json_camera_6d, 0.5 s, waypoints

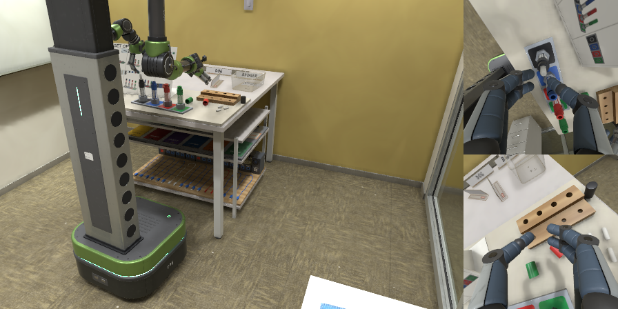R -146 -407 1990, 38 31 87, 69 53 -49, 20, tips 0 -19 145, 12 18 147, -12 18 147. L -494 -457 1970, -2 89 45, 79 -26 55, 20, tips 0 19 146, 12 -18 147, -12 -18 147. Base. Camera 1437, 2 -89 -45
{"right": {"position": [-0.146, -0.407, 1.990], "rotation": [0.613, -0.790, 0.015, 0.694, 0.529, -0.489], "gripper": 0.020, "thumb": [0.000, -0.019, 0.145], "index": [0.012, 0.018, 0.147], "middle": [-0.012, 0.018, 0.147]}, "left": {"position": [-0.494, -0.457, 1.970], "rotation": [-0.610, -0.364, 0.704, 0.792, -0.262, 0.551], "gripper": 0.020, "thumb": [0.000, 0.019, 0.146], "index": [0.012, -0.018, 0.147], "middle": [-0.012, -0.018, 0.147]}, "base": [0.000, 0.000, 0.000]}

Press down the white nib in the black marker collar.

{"right": {"position": [-0.123, -0.345, 1.992], "rotation": [0.709, -0.596, 0.377, 0.699, 0.527, -0.483], "gripper": 0.021, "thumb": [0.000, -0.020, 0.145], "index": [0.012, 0.019, 0.146], "middle": [-0.012, 0.018, 0.147]}, "left": {"position": [-0.494, -0.457, 1.970], "rotation": [-0.610, -0.364, 0.704, 0.792, -0.262, 0.551], "gripper": 0.020, "thumb": [0.000, 0.019, 0.146], "index": [0.012, -0.018, 0.147], "middle": [-0.012, -0.018, 0.147]}, "base": [0.000, 0.000, 0.000]}
